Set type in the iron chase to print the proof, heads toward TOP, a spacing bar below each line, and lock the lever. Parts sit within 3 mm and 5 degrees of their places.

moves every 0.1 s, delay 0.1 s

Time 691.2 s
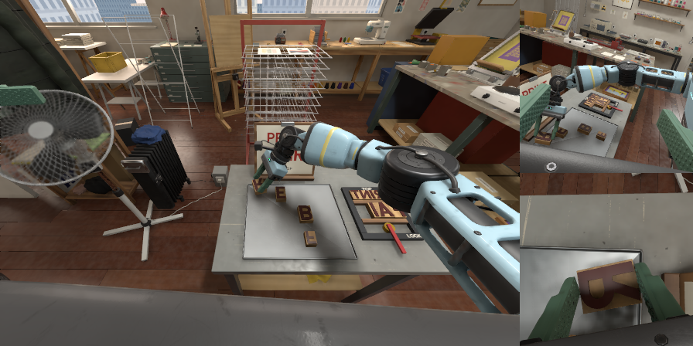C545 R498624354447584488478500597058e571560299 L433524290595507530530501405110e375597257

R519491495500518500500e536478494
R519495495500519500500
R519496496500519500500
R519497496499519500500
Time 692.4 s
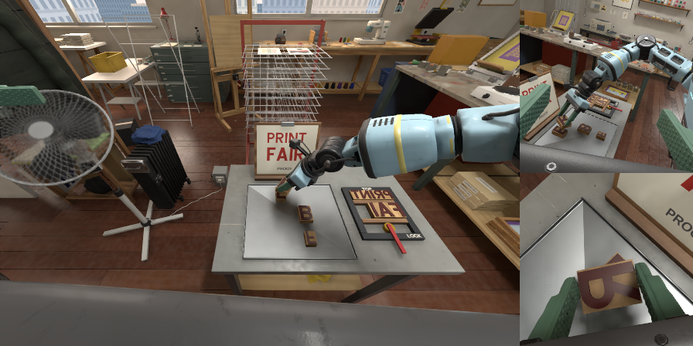C545 R522618348455584531557500582058e597531290 L433524290595507530530501405110e375597257

R519499496500520500500e519509492
R519500495500520500500e524519491
R519498496500520500500e521517491
R519500496500520500500e514511494
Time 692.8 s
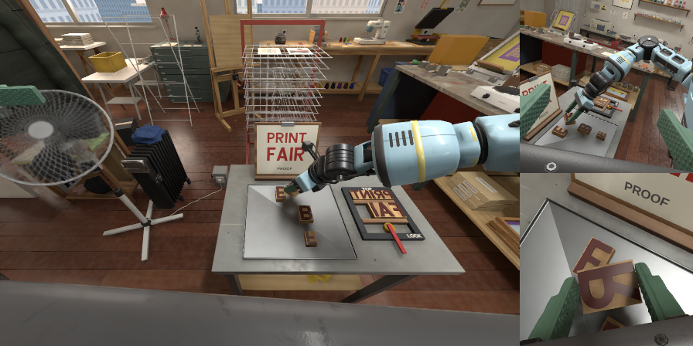C545 R530617346467584543578500562058e605534287 L433524290595507530530501405110e375597257

R518499496500519500500e510505495
R518500496500519500500e507504496
R519499496500520500500e506503496
R520500495500520499500e504503497
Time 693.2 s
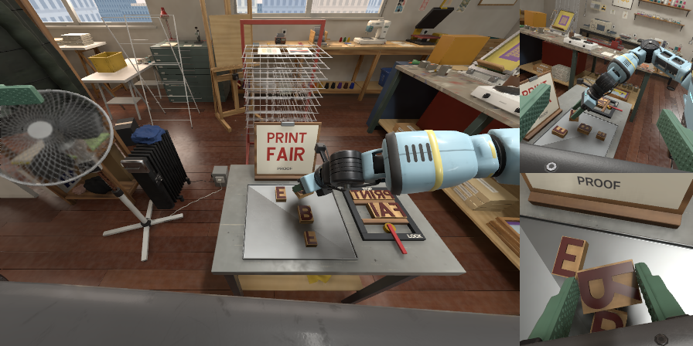C545 R538617344480584550593500537058e610537284 L433524290595507530530501405110e375596256

R519501495500519499500e503503498
R518500496500519500500e503503498
R518501496500519500500e502503499
R519500496500519500500e501502500
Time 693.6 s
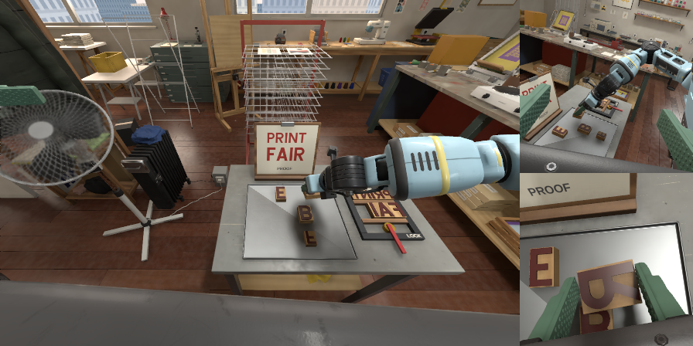C545 R546617342495584554600500509058e612539283 L433524290595507530530501405110e375597257

R519500495500520500500e500501500
R519500495500520499500
R519499495500519499500
R519502495499519500500
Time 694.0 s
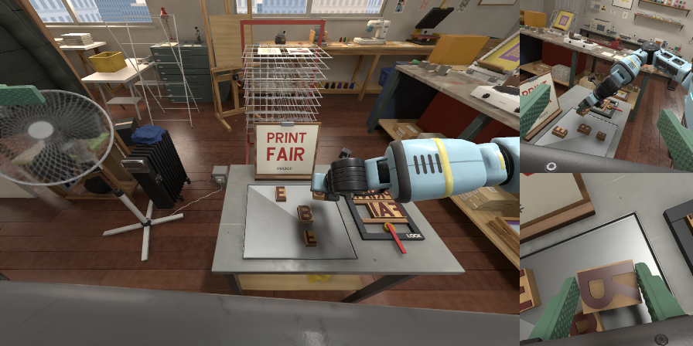C545 R554617340511584553598500480058e612539283 L433524290595507530530501405110e375597257

R519501496500519500500
R518501496500519499500
R518501495500519499500e498500502
R519501495500520500500e499499501
